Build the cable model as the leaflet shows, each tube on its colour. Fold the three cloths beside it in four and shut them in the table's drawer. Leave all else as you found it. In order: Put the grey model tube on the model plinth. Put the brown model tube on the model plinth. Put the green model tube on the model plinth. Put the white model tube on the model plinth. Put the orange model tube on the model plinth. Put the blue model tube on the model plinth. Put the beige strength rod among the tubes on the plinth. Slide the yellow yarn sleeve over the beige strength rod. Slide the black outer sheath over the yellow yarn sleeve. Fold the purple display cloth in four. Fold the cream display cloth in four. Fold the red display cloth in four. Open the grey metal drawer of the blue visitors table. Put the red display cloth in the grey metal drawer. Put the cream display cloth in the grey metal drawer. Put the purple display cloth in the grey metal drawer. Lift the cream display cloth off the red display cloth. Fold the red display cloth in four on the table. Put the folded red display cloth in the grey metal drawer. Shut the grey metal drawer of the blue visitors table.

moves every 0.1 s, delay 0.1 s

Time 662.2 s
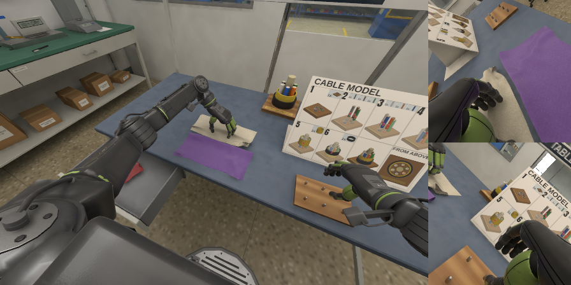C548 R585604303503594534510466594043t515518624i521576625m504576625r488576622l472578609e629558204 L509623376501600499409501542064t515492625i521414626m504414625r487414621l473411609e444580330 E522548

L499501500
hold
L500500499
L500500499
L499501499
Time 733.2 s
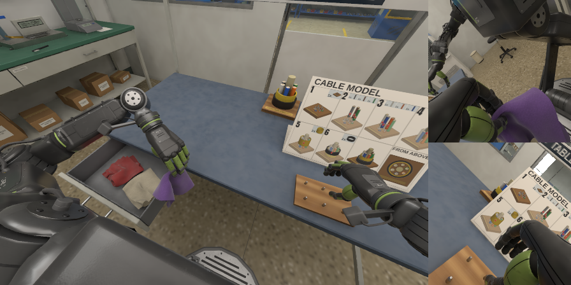C548 R585604303503594534510466594043t515518624i521576625m504576625r488576622l472578609e630559205 L468606314516597483434523572000t516455622i520441625m504440624r487444622l473442609e389578299 E522548

L495526500501503499500
L495523500502502499500
L495520500503502499500
L496517500
L497513500502501500500
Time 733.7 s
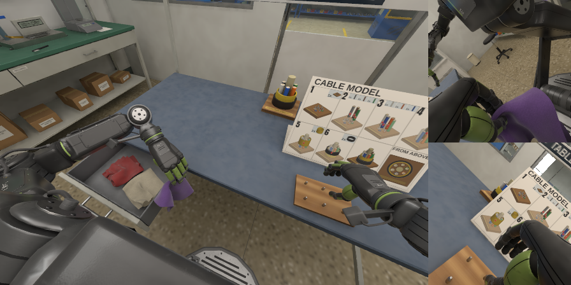C548 R585604303503594534510466594043t515518624i521576625m504576625r488576622l472578609e630559205 L466619315517597484438523575000t516455622i520441625m504440624r487444622l473442609e388581296 E522548

L498509501
L498507500501501500500
Le499498500
L500500500
hold
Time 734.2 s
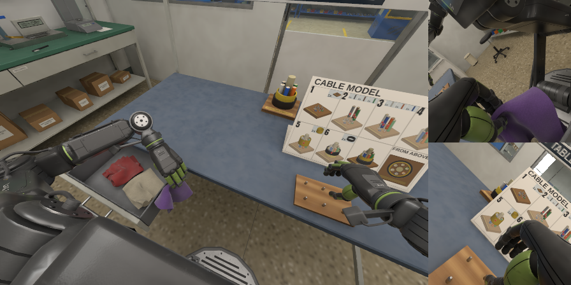C548 R585604303503594534510466594043t515518624i521576625m504576625r488576622l472578609e630559205 L465623315517597486439522576000t516455622i520441625m504440624r487444622l473442609e388581296 E522548

hold
hold
hold
hold
L501499500
hold
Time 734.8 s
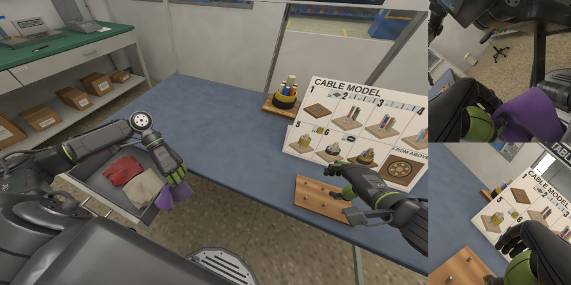C548 R585604303503594534510466594043t515518624i521576625m504576625r488576622l472578609e630559205 L465623315517597486439522576000t516455622i520441625m504440624r487444622l473442609e388581296 E522548

hold
hold
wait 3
L498500500501500499500
L496500501
L493501502
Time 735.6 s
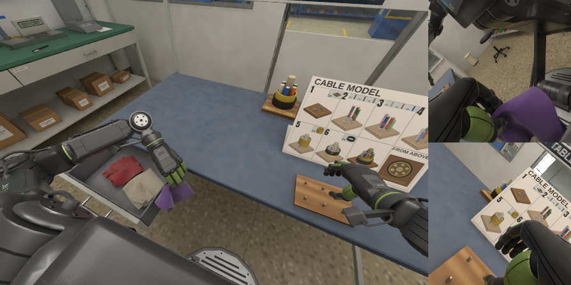C548 R585604303503594534510466594043t515518624i521576625m504576625r488576622l472578609e630559205 L464623316518597487439522576000t516455622i520441625m504440624r487444622l473442609e387580296 E522548

L491501503500500499500
L489501504501500498500
L487501505
L486502506501500499500
L486502506501500498500
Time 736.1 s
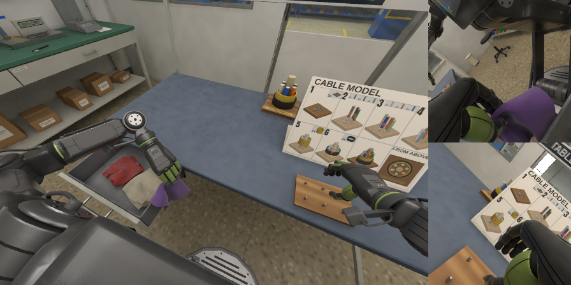C548 R585604303503594534510466594043t515518624i521576625m504576625r488576622l472578609e630559205 L458624318521597488440522577000t516455622i520441625m504440624r487444622l473442609e385577294 E522548

L487501505502500498500
L486501505502500498500
L486500505502500497500
L487500506502500496500
L487501506502501496500
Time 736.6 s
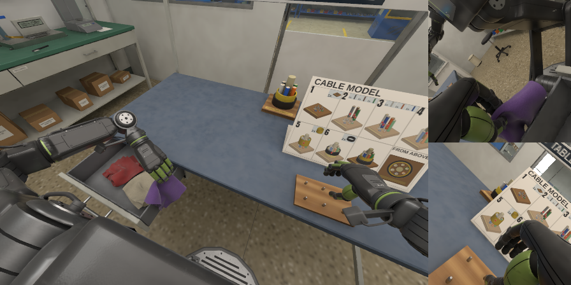C548 R585604303503594534510466594043t515518624i521576625m504576625r488576622l472578609e630559205 L451625322526596491441523577000t516455622i520441625m504440624r487444622l473442609e381571292 E522548

L486501505502501497500
L486502505501500497500
L486503505501500497500
L487503506501499497500
L487503506502499497500
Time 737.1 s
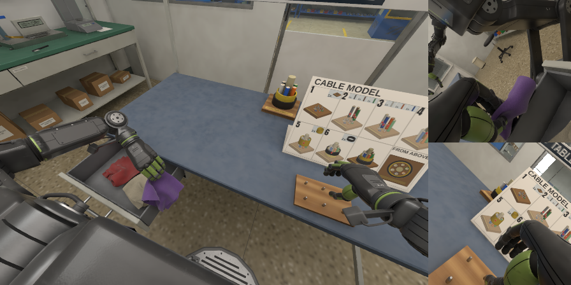C548 R585604303503594534510466594043t515518624i521576625m504576625r488576622l472578609e630559205 L444626325532594493443525578000t516455622i520441625m504440624r487444622l473442609e380567290 E522548

L488505505502499496500
L488506505501499496500
L488507505501499497500
L489508505501500497500
L491510504501500498500
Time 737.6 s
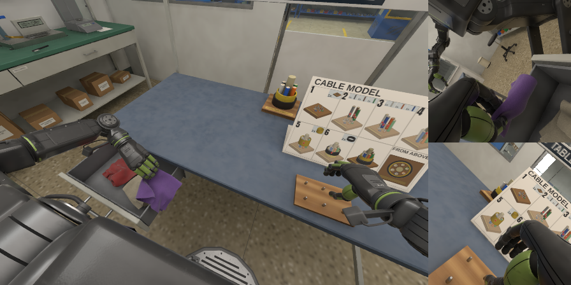C548 R585604303503594534510466594043t515518624i521576625m504576625r488576622l472578609e630559205 L438630328538592496443527577000t516455622i520441625m504440624r487444622l473442609e379566290 E522548

L492510503501499498500
L493509503501499498500
L494507503501499498500
L496505502
L497503501
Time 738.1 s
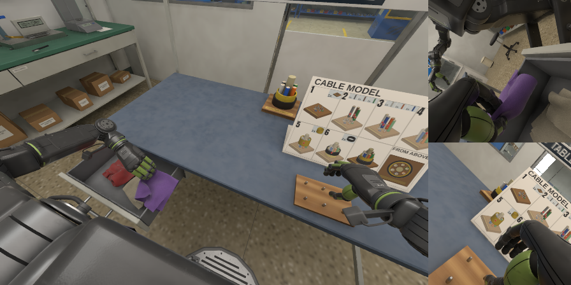C548 R585604303503594534510466594043t515518624i521576625m504576625r488576622l472578609e630559205 L435635330542591498443529577000t516455622i520441625m504440624r487444622l473442609e380570289 E522548

hold
L500500500
hold
hold
L500499499
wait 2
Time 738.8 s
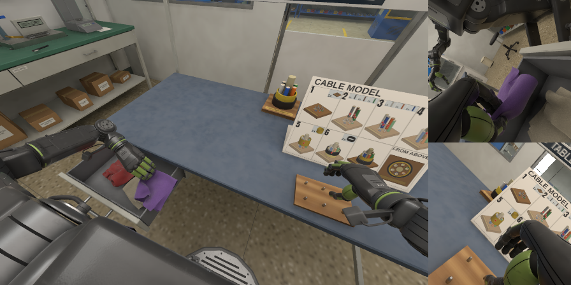C548 R585604303503594534510466594043t515518624i521576625m504576625r488576622l472578609e630559205 L434636330542591498443529577000t516455622i520441625m504440624r487444622l473442609e380571289 E522548

L499501500500499500500
L497503501499499500500
L496505502498499500500
L495506503497498500500
L494506503497498501500
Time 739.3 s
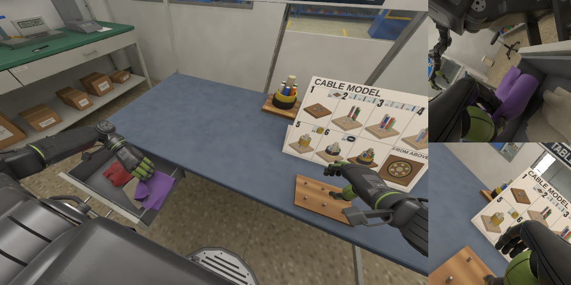C548 R585604303503594534510466594043t515518624i521576625m504576625r488576622l472578609e630559205 L432637331542590497442530576000t516455622i520441625m504440624r487444622l473442609e381574289 E522548

L494507503497498501500
L493507503497498501500
L494507503497498501500
L494506503497498501500
L494507503497498501500
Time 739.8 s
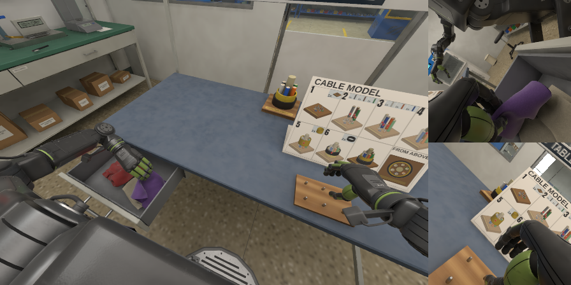C548 R585604303503594534510466594043t515518624i521576625m504576625r488576622l472578609e630559205 L429641333541591493439534571000t516455622i520441625m504440624r487444622l473442609e384579290 E522548

L494507503498498501500
L494506503498498501500
L494506502497498502500
L494506503497497502500
L494507503498497502500
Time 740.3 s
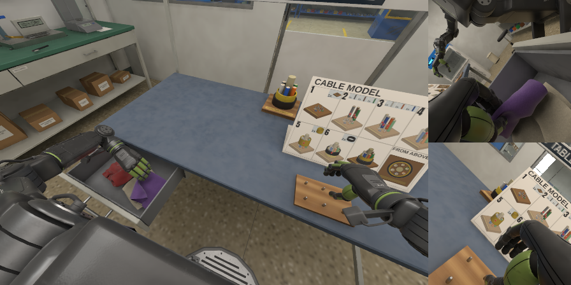C548 R585604303503594534510466594043t515518624i521576625m504576625r488576622l472578609e630559205 L426645334540591490436536568000t516455622i520441625m504440624r487444622l473442609e386582291 E522548

L493506503498498502500
L493506503498498502500
L494506504498498502500
L493506504498498502500
L493505503498498502500
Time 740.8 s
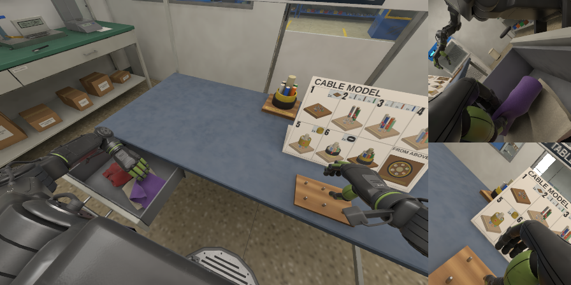C548 R585604303503594534510466594043t515518624i521576625m504576625r488576622l472578609e630559205 L422650337537592487431537563000t516455622i520441625m504440624r487444622l473442609e389586294 E522548

L493505502498498503500
L493505503499498503500
L494504503499498502500
L495503503
L496502502499499501500
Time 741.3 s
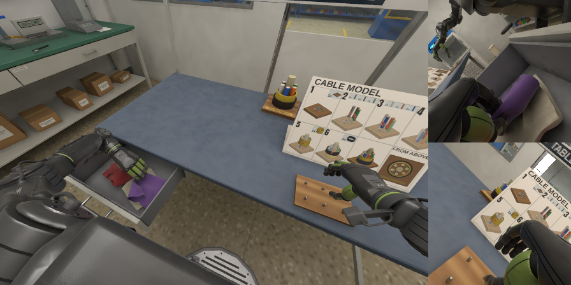C548 R585604303503594534510466594043t515518624i521576625m504576625r488576622l472578609e630559205 L418653338535593486428536559000t516455622i520441625m504440624r487444622l473442609e392588296 E522548

L497501501
hold
L500500500500500501500
hold
hold
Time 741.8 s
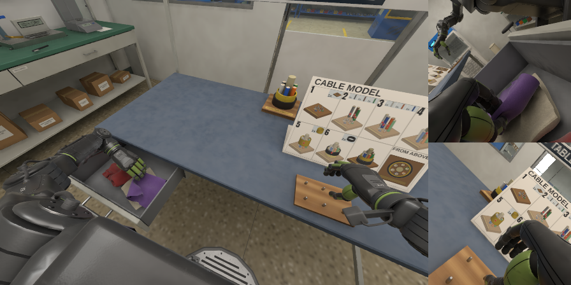C548 R585604303503594534510466594043t515518624i521576625m504576625r488576622l472578609e630559205 L417654339533593485427536558000t516455622i520441625m504440624r487444622l473442609e393589297 E522548

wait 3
Lt501493497i500507497m501502499r500498500l500498500
Lt500507501i501500499m501497500r500493500l500493500
Lt499516502i501494500m500494501r501492499l500491500
Lt499517503i500493501m500494501r500492500
Li500494501r500495500l500495500
Lt500505501
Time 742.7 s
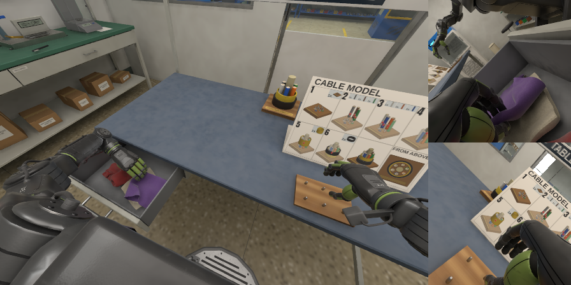C548 R585604303503594534510466594043t515518624i521576625m504576625r488576622l472578609e630559205 L417654339533593485427535558020t515470624i521435625m504435625r487435622l473434610e393589297 E522548

Lt500501500
hold
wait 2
L500496499501499501500t500501500r500499500l500499500
L500493499501499503500t500502500i500498500m500498500r500498500l500498500
L499490500501498504500
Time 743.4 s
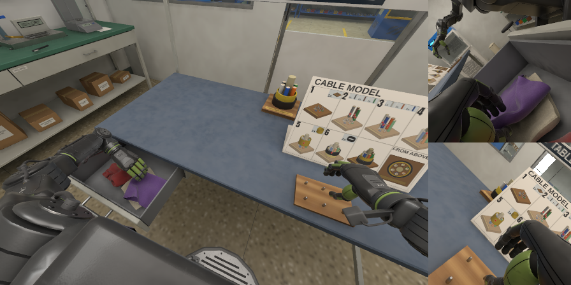C548 R585604303503594534510466594043t515518624i521576625m504576625r488576622l472578609e630559204 L416653339532594486426534558024t515472624i521434625m504434625r487433622l473431610e391587296 E522548

L500488500501497505500t500502500i500498500m500498500r500498500l500498500e488484494
L500487499501497506500
L501487498501497506500
L501487498502496505500
L501487498501495505500r500501500l500501500
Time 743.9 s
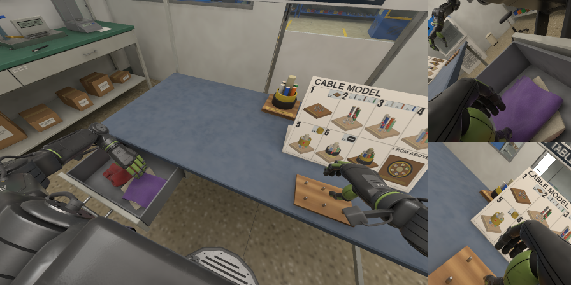C548 R585604303503594534510466594043t515518624i521576625m504576625r488576622l472578609e630559205 L416647339523597490420525554028t515475624i521432625m504432625r487431622l473429610e384578292 E522548

L501487498501494505500
L502488498501494505500t500498500
L501489498501495505500t500499500i500501500m500501500
L501490498501496504500
L501492498500497503500
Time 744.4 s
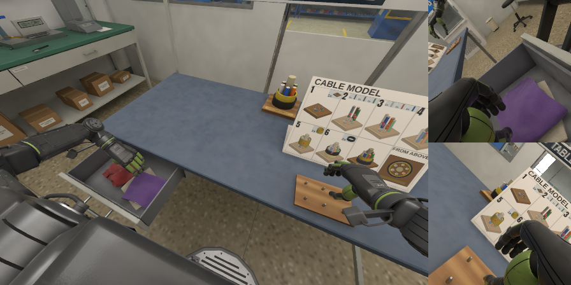C548 R585604303503594534510466594043t515518624i521576625m504576625r488576622l472578609e630559205 L416641338515599493413516546027t515474624i521432625m504432625r487432622l473430610e380566290 E522548

L502495499500498502500
L501497500
hold
hold
hold
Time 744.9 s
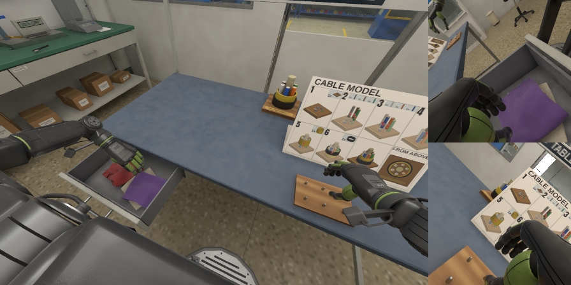C548 R585604303503594534510466594043t515518624i521576625m504576625r488576622l472578609e630559205 L416640338512599494411514544026t515474624i521433625m504433625r487432622l473430610e379564290 E522548

R499500501500499500500 L502495500
R496500503499497500500r500501500l500501500 L503490500500499500500t500501500i500499500m500499500
R493500505498495500500 L503484500
R491500506498494499500t500499500i500501500m500501500 L504479501500498500500r500499500l500499500
R489501508498492499500l500501500 L505473502500498500500t500501500i500499500
R487502510497490499500m500502500r500501500l500501500 L506469502500498500500t500502500i500499500m500499500r500498500l500498500
